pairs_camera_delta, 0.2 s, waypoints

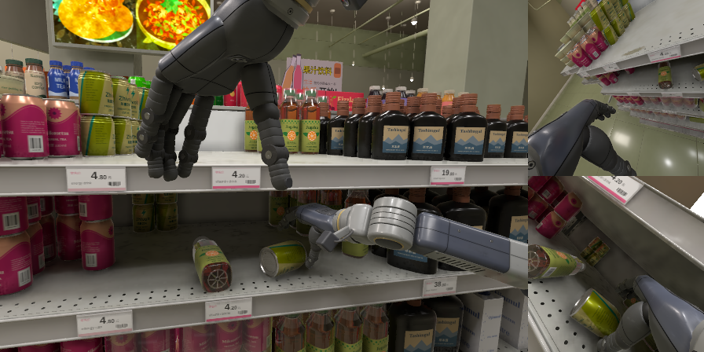R 71 148 657, -31 71 63, -51 -68 52, 88, tips 15 -5 124, 21 98 126, 4 98 126, -12 99 121, -28 99 105. L -36 -5 274, -2 99 12, 85 8 -52, 96, tips 15 12 123, 21 -106 124, 4 -106 125, -13 -107 122, -28 -104 102. Camera 299, 2 -99 -13

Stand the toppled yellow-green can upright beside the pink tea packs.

R: position x=+0 y=+3 z=+4 rotation rx=-3.2 ry=-0.6 rz=+0.4 grip=+1 thumb thumb_x=+0 thumb_y=+0 thumb_z=+0 middle middle_x=+0 middle_y=+0 middle_z=+0 ring ring_x=+0 ring_y=+0 ring_z=+0 little little_x=+0 little_y=+1 little_z=+0 | L: position x=+0 y=+0 z=+0
